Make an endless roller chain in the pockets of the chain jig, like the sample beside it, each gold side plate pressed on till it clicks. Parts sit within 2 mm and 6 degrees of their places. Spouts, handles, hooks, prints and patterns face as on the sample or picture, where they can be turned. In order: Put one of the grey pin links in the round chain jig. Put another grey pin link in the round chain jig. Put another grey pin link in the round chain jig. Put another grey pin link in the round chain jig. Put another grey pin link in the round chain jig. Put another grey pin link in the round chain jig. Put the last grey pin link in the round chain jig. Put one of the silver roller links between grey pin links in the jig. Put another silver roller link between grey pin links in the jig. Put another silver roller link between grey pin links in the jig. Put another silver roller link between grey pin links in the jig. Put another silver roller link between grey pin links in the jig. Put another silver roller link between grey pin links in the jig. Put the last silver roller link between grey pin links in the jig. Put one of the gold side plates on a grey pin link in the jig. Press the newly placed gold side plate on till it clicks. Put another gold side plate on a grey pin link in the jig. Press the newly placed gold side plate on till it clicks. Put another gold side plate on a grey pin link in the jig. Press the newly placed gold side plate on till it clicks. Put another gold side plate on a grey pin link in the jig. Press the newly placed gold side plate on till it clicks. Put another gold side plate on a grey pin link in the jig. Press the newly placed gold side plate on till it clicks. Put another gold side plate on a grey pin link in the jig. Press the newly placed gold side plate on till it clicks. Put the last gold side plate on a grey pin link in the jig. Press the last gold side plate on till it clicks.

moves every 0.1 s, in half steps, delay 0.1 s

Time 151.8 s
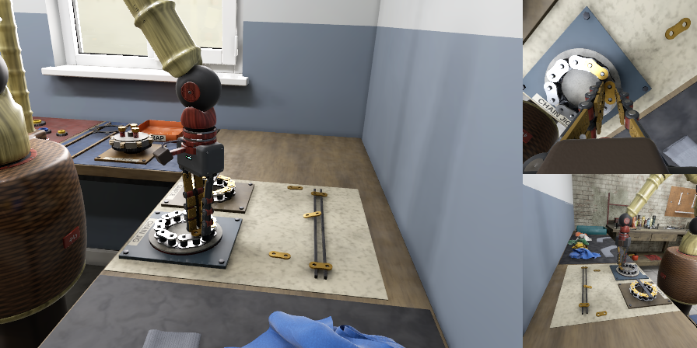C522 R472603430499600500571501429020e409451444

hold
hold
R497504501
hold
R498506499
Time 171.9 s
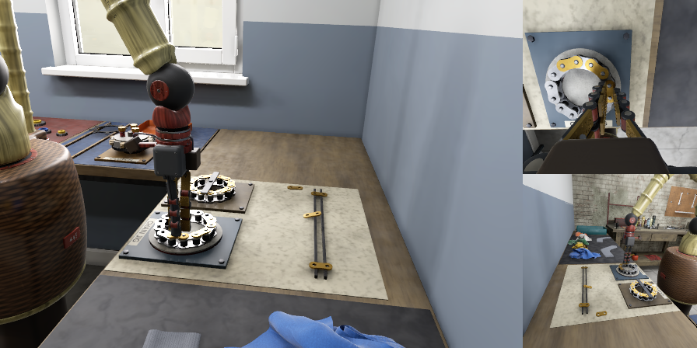C522 R461601426500600500491500400011e401447443

R539486492500500500519
R570494487
R596498483
R615498481500502500500
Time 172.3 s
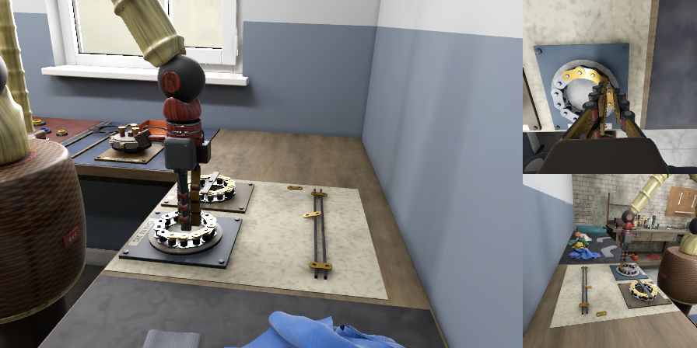C522 R469598425500600500491500400011e405448442

R623498478
R625496479501502498500
R623496478
R625500479
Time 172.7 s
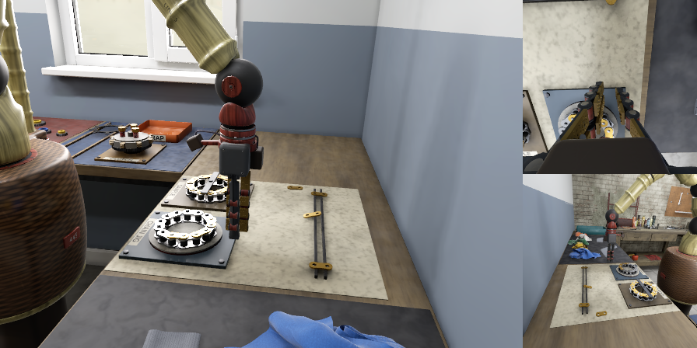C522 R494598421499600500490500401025e420458439

R623508478
R618520480499502497500
R608528482
R584532486
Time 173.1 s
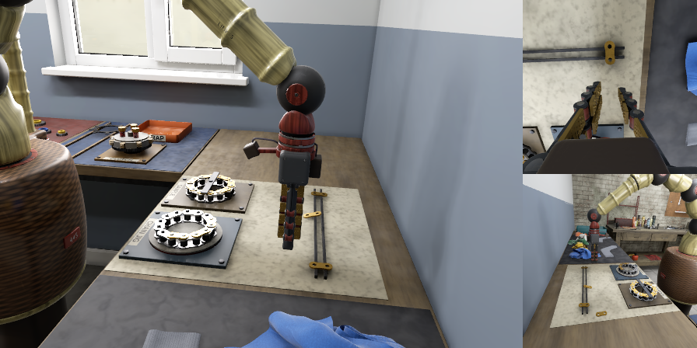C522 R520600417499600501489501401030e435473436

R555528491
R525518494
R507506499502500496500
R498500499
